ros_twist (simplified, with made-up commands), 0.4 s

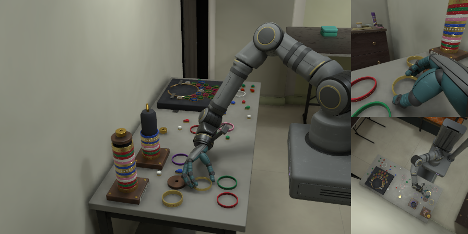R 420 129 20, -43 60 -67, 75 65 10, 51, tips 13 7 105, 18 66 105, 4 75 105. Base. Camera 262 980 709, 23 -85 -48, -97 -24 -4

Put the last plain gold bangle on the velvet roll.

twist: {linear: {x: 0.064, y: -0.037, z: 0.188}, angular: {x: 0.00, y: 0.00, z: -0.20}}
gripper: {position: 0.036}
thumb: {thumb_x: 0.001, thumb_y: 0.002, thumb_z: 0.000}
index: {index_x: 0.000, index_y: 0.000, index_z: 0.000}
middle: {middle_x: 0.000, middle_y: 0.000, middle_z: 0.000}
cmd_vel: {linear: {x: 0.000, y: 0.000}, angular: {z: 0.000}}
